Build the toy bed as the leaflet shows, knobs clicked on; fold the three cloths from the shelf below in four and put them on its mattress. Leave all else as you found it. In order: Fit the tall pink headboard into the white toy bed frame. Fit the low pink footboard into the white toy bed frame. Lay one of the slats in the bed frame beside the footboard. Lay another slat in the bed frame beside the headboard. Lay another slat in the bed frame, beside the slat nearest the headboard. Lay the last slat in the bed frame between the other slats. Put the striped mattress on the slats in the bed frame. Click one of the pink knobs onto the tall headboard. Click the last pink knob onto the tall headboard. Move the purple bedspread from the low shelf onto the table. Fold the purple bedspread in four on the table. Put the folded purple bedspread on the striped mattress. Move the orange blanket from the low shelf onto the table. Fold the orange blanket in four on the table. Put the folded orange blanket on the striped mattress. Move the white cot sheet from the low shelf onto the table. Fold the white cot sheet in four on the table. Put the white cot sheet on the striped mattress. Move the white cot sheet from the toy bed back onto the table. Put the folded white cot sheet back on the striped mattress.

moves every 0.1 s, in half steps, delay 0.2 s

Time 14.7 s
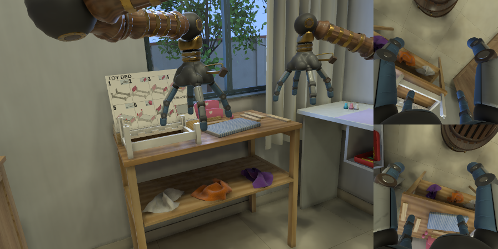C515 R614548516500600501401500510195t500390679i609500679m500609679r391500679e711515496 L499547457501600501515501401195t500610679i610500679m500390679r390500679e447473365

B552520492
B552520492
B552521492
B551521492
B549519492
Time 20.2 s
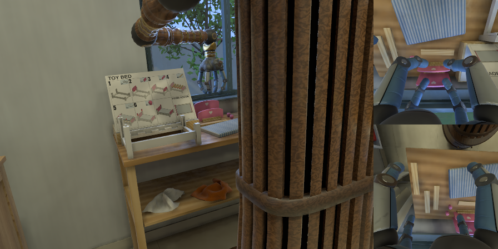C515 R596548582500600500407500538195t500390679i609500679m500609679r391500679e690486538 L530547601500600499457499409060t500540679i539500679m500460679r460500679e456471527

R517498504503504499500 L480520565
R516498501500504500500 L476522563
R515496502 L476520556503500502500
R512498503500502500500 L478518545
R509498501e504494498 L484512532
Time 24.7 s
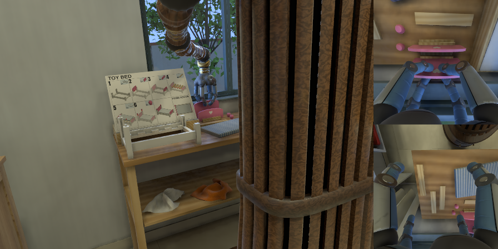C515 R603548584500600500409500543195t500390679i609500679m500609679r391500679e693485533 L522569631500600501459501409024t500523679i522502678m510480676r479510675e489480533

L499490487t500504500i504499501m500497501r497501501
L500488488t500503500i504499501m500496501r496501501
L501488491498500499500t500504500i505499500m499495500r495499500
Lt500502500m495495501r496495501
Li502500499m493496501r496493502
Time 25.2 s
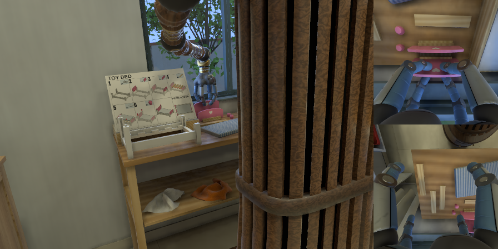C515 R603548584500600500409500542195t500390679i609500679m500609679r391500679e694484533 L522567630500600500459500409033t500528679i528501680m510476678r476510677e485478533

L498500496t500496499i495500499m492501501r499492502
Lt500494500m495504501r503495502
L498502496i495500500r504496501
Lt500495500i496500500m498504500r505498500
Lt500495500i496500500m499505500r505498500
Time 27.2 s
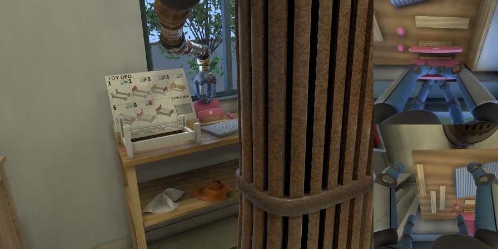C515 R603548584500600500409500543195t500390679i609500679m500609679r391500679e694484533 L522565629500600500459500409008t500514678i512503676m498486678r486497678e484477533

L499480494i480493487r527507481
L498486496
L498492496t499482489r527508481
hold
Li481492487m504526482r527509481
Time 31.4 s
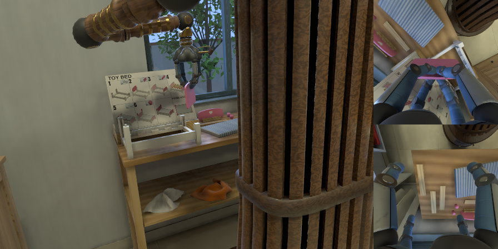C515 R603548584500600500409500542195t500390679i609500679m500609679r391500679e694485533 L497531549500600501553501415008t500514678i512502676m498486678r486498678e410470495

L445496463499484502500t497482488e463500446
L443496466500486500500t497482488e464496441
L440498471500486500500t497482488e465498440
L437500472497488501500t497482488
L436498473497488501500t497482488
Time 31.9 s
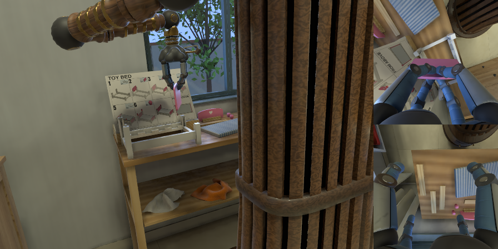C515 R603548584500600500409500542195t500390679i609500679m500609679r391500679e694484533 L482530539500600501566500425008t500514678i512502676m498486678r486498678e399471479

L438498475500488500500t496482488
L439498473500488500500t496482488
L437498472500486500500t496482488m510527481e480494442
L436498473499486502500t496482488
L438498475499488502500t496482488
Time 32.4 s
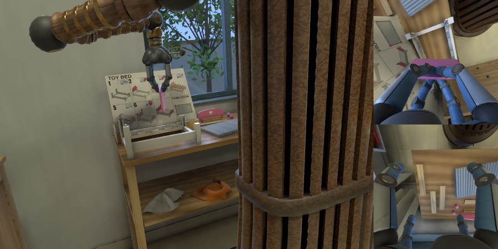C515 R603548584500600500409500543195t500390679i609500679m500609679r391500679e694484533 L464530532501600500575499434008t500514678i512502676m498486678r486498678e391472461

L439498473500488500500t496482489
L439498473500488500500t496482489
L437498472499488502500t496482488e489496443
L436500473499486502500t496481488e491494444
L438500475502486501500t496481488e493496444
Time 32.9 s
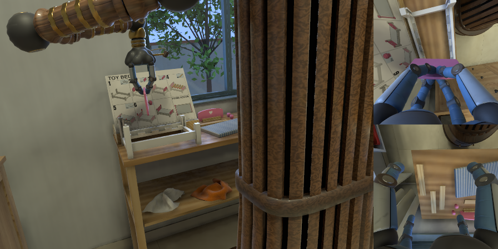C515 R603548584500600500409500543195t500390679i609500679m500609679r391500679e694485533 L447530525501600500582499443008t500514678i512502676m498486678r486498678e386472443

L441498474502488501500t496481488
L441498474499488502500t496481488
L447498478499490502500t496481488
L457498482500490500500t496481488
L468498484500492500500t496481488
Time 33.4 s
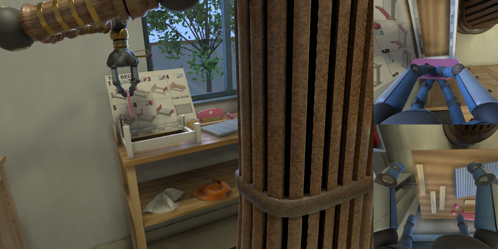C515 R603548584500600500409500543195t500390679i609500679m500609679r391500679e694485533 L430530518500600500589500454008t500514678i512502676m498486678r486498678e384472427

L477498488t496481488m511527481
L490498494t496481488
Lt496481488
Lt495481488
L501498498t495481488
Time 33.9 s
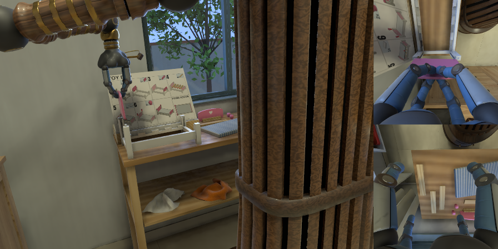C515 R603548584500600500409500543195t500390679i609500679m500609679r391500679e694485533 L424530516500600500590500457008t500514678i512502676m498486678r486498678e384472420

Lt495481488
Lt495481488m511527480
Lt495481488
L502500501t495481488
Lt495481488
L501498498500498500500t495481488
Lt495481488
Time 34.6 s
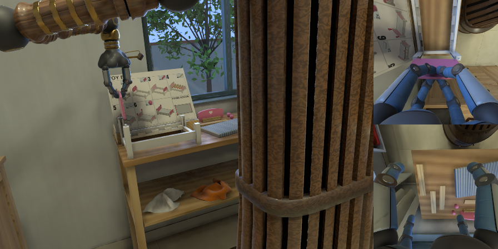C515 R603548584500600500409500543195t500390679i609500679m500609679r391500679e694485533 L424530516500600500590500457008t500514678i512502676m498486677r486498678e384472420

Lt495481488
L499500497t495481488
L500502496t495481488
L499504494500496500500t495481488e500498500
L497506493498494499500t495481488e498494499
L498508492498496499500t495481488m512527480e500502500
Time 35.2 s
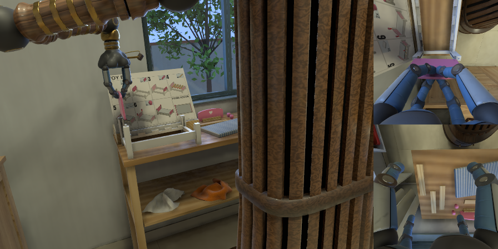C515 R603548584500600500409500543195t500390679i609500679m500609679r391500679e694485533 L424530516500600500591500458008t500514678i512502676m498486677r486498678e384472420

L500510493500496500500t495481488
L500510496t495481488
L501508498t495481488
L501506498t495481488
Lt495481488
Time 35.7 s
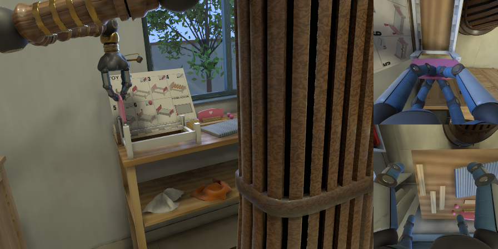C515 R603548584500600500409500543195t500390679i609500679m500609679r391500679e694485533 L423533515501600499592499462008t500514678i512502676m498486677r486498678e385473419

Lt495481488
Lt495481488
Lt495481488
Lt495481488
L501502498t495481488
L501506498t495481488
L501508498t495481488
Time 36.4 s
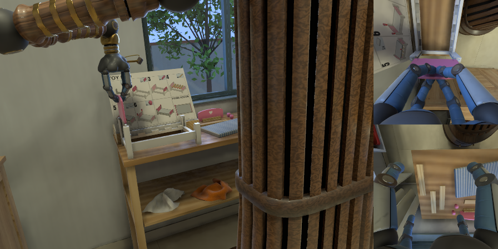C515 R603548584500600500409500543195t500390679i609500679m500609679r391500679e694485533 L423534515500600499592499462008t500514678i512502676m498486677r486498678e385474419

L499508497t495481488m513528480
L499508497t495481488
L501510498t495481488
L501510498t495481488
L501510498t495481488i481484487
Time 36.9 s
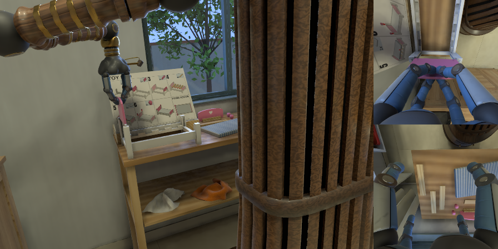C515 R603548584500600500409500543195t500390679i609500679m500609679r391500679e694485533 L423537515500600499592499462008t500514678i512502676m499486677r486498678e385475418

L501508498t495481488
L501508498t495481488
L501508498500500500500t495481488
L501510498t495481488
L501510498t495481488
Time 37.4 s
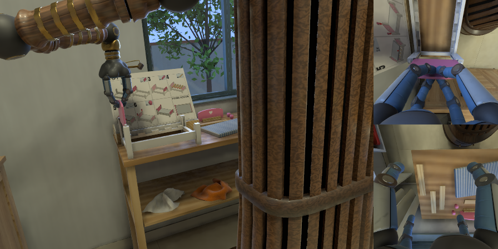C515 R603548584500600500409500543195t500390679i609500679m500609679r391500679e694485533 L423540515500600499592499462008t500514678i512502676m499486677r486498678e385477418

L501510498t495481488r527516480
L501510498t495481488
L501508498t495481488
L501508498t495481488
L501510498t495481488
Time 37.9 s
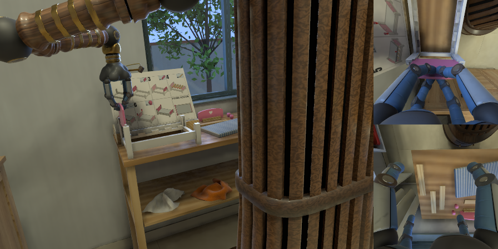C515 R603548584500600500409500543195t500390679i609500679m500609679r391500679e694485533 L423543515500600498592499462008t500514678i512502676m499486677r486498678e386479418

L501510498t495481488
L501508498t495481488e501500503
L499508497t495481487e501498503
L499510497t495481487
L501510498t495481488m513528479
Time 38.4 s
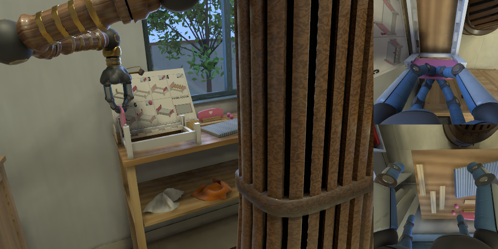C515 R603548584500600500409500542195t500390679i609500679m500609679r391500679e694485533 L423546515500600499592499462008t500514678i512502676m499487677r486498678e386480418

L501508498t495481488
L501508498t495481488
L501510498t495481488
L501510498t495481488
L501510498t495481487
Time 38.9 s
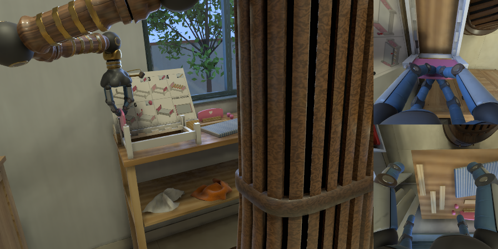C515 R603548584500600500409500543195t500390679i609500679m500609679r391500679e694484533 L423549514500600499592499462008t500514678i512502676m499487677r486498678e386481418

L501510498t495481487
L501510498t495481488
L501508498t495481488m514528479
L501508498t495481488
L498510499t495481488
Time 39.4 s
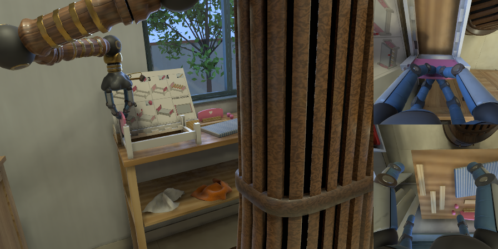C515 R603548584500600500409500543195t500390679i609500679m500609679r391500679e694484533 L423553514500600499592499462008t500514678i512502676m499486677r486498678e387483418

L498510499t495481488
L501510498t495481488
L501510498t495481488
L501508498t495481488
L501508498t495481488
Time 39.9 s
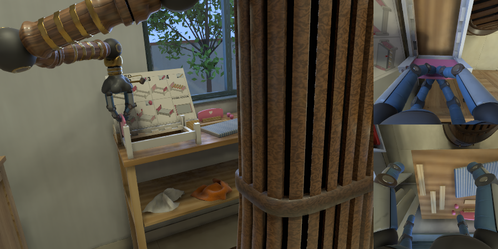C515 R603548584500600500409500543195t500390679i609500679m500609679r391500679e694484533 L423556515501600499592499462008t500514678i512502676m499486677r487498678e387485417

L501510498t495481488
L501510498t495481488
L501508498t495481488
L501508498t495481488
L501510498t495481488e500500507
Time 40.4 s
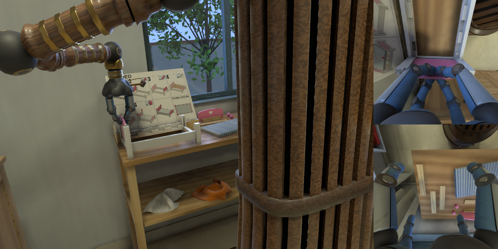C515 R603548584500600500409500543195t500390679i609500679m500609679r391500679e694484533 L423559515500600499592499462008t500514678i512502676m499487677r487498678e388487417

L501510498t495481488
L501498498t495481487
Lt495481487
Lt495481487
Lt495481488
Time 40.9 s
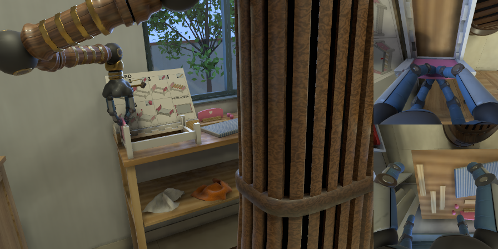C515 R603548584500600500409500543195t500390679i609500679m500609679r391500679e694485533 L423559515500600499592499462008t500514678i512502676m499487677r487498678e388487417

Lt495481488
Lt495481488
Lt497485491i484492490m507523484r522508485
Lt499495497i495496497m504508496r507504496
Lt500501500i501500500m500499500r499500500
L499500497t500501500i501499500
Lt500501500i502499500m501498500r499501500
Lt500502499i502499500m501498499r498501499
Lt500506500i507498501m502494500r494502500
